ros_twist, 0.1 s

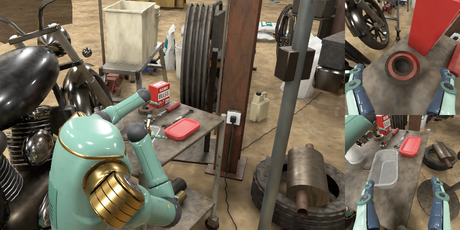R 337 228 824, 57 63 -52, 74 -67 0, 83, tips 0 -50 97, 0 49 97. L 482 630 747, 36 73 -59, 90 -44 0, 83, tips 0 61 89, 0 -61 90. Camera -108 -757 1450, 42 79 -45, 89 -46 3

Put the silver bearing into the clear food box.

right_twist: {linear: {x: 0.000, y: 0.000, z: 0.000}, angular: {x: 0.00, y: 0.00, z: 0.00}}
right_gripper: {position: 0.083}
right_thumb: {thumb_x: 0.000, thumb_y: 0.000, thumb_z: 0.000}
right_index: {index_x: 0.000, index_y: 0.000, index_z: 0.000}
left_twist: {linear: {x: 0.022, y: 0.027, z: -0.081}, angular: {x: 0.00, y: 0.00, z: 0.00}}
left_gripper: {position: 0.083}
left_thumb: {thumb_x: 0.000, thumb_y: -0.047, thumb_z: 0.026}
left_index: {index_x: 0.000, index_y: 0.036, index_z: 0.018}
